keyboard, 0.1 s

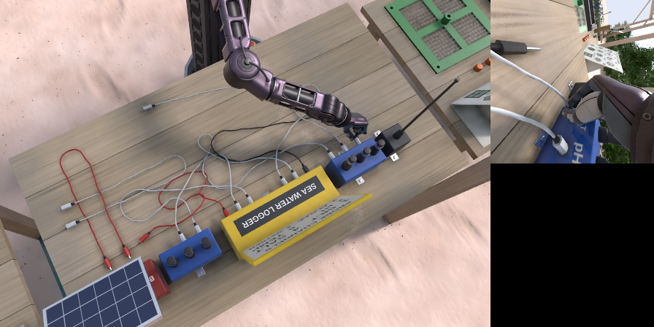R 415 1188 488, 28 84 -47, 86 0 52, 0, tips 15 30 104, 14 47 105, 5 37 57, -8 35 50, -18 33 46. Base. Camera 1231, 5 95 31, 100 -6 0

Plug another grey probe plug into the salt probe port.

> a1 r6 w2 z18 thumb 0 -2 0 index -1 2 0
